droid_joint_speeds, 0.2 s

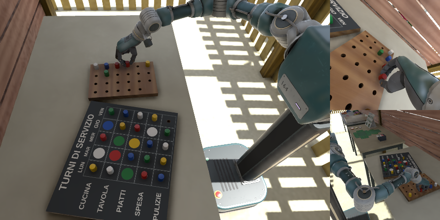R joints 38 71 -43 93 61 -52 23, 567 -407 48, -1 0 -100, 100 -4 -1, 12, tips 15 33 123, 24 61 125, 6 61 124, -10 40 59, -21 39 53. Torso joints 658. Base. Camera 574 315 715, -16 -55 -82, -98 18 7

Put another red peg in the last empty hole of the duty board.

[0.11, 0.06, 0.06, 0.08, 0.09, -0.18, -0.02, 1.00, 0.000, 0.000, 0.000, 0.000, 0.000, 0.000, 0.000, 0.000, 0.000, 0.000, 0.000, 0.000, 0.000, 0.002, -0.006, 0.000, 0.000, 0.000, 0.00]
